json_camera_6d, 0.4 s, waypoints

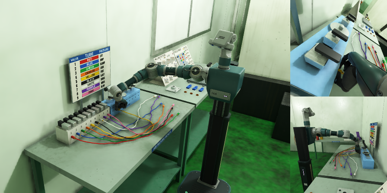R -206 106 1995, -20 89 41, 52 -26 82, 2, tips 15 34 107, 19 57 109, 6 45 64, -10 43 57, -22 42 52. Base. Camera 979, 4 -91 -42
{"arm": {"position": [-0.206, 0.106, 1.995], "rotation": [-0.832, -0.375, 0.409, 0.517, -0.257, 0.817], "gripper": 0.002, "thumb": [0.015, 0.034, 0.107], "index": [0.019, 0.057, 0.109], "middle": [0.006, 0.045, 0.064], "ring": [-0.010, 0.043, 0.057], "little": [-0.022, 0.042, 0.052]}, "base": [0.000, 0.000, 0.000]}

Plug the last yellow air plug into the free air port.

{"arm": {"position": [-0.204, 0.107, 1.994], "rotation": [-0.833, -0.373, 0.409, 0.517, -0.258, 0.816], "gripper": 0.000, "thumb": [0.018, 0.043, 0.102], "index": [0.020, 0.048, 0.104], "middle": [0.006, 0.045, 0.063], "ring": [-0.010, 0.043, 0.056], "little": [-0.021, 0.042, 0.052]}, "base": [0.000, 0.000, 0.000]}
